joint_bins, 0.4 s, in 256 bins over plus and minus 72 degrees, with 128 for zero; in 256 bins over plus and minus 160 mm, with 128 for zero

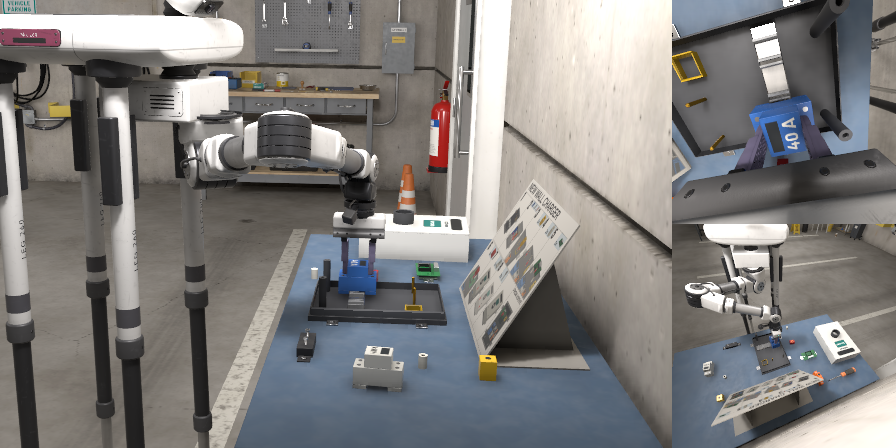R joints 50 106 -97 139 -85 75 -15, 541 91 72, 0 -3 -100, -98 -21 1, 44. Torso joints 642. Base. Camera 930 -1508 584, -26 94 -24, 96 27 1

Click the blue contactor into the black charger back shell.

126 126 122 127 123 126 129 75 128 128 128 128
